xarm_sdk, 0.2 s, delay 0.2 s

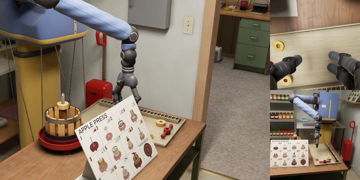R 755 -128 145, -1 1 -100, -100 -8 1, 58, tips 0 -41 177, 15 39 178, -15 40 178. Camera 1909 -1496 948, -58 72 -37, 77 64 5
arm.set_servo_cartesian([754.6, -127.9, 144.5, 179.3, 0.5, -85.6])
arm.set_gripper_position(322)
arm.move_thumb(0.0, -40.8, 176.9)
arm.move_index(15.2, 39.2, 177.7)
arm.move_middle(-15.2, 39.5, 178.1)

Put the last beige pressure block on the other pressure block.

arm.set_servo_cartesian([813.7, -40.7, 109.6, 179.8, 0.5, -74.4])
arm.set_gripper_position(325)
arm.move_index(15.2, 39.3, 177.6)
arm.move_middle(-15.2, 39.8, 178.1)
